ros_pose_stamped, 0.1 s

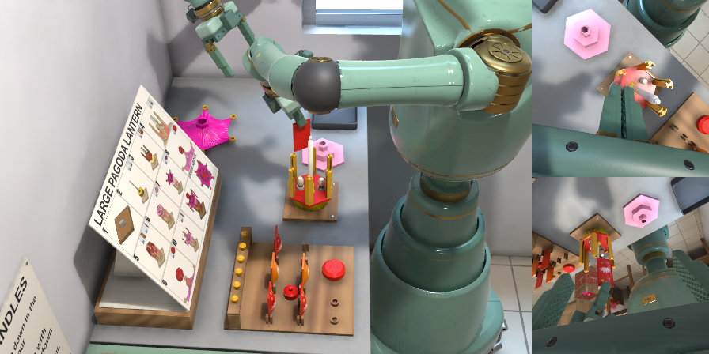R 482 -171 296, -45 28 -85, -55 -84 2, 110. L 361 -13 224, -35 -14 -93, -35 94 -1, 2. Base. Camera 475 1182 1220, -2 -72 -70, -100 7 -5
right_pose: {position: {x: 0.4818, y: -0.1706, z: 0.2960}, orientation: {x: -0.921, y: 0.276, z: 0.265, w: 0.071}}
right_gripper: {position: 0.1100}
left_pose: {position: {x: 0.3607, y: -0.0127, z: 0.2236}, orientation: {x: 0.173, y: -0.966, z: 0.039, w: 0.188}}
left_gripper: {position: 0.0018}
base: {forward: 0.0000, left: 0.0000, turn_left: 0.000}

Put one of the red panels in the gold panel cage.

right_pose: {position: {x: 0.4818, y: -0.1705, z: 0.2960}, orientation: {x: -0.921, y: 0.276, z: 0.265, w: 0.071}}
left_pose: {position: {x: 0.3605, y: -0.0114, z: 0.2151}, orientation: {x: 0.169, y: -0.967, z: 0.040, w: 0.187}}
left_gripper: {position: 0.0004}
base: {forward: 0.0000, left: -0.0001, turn_left: 0.000}
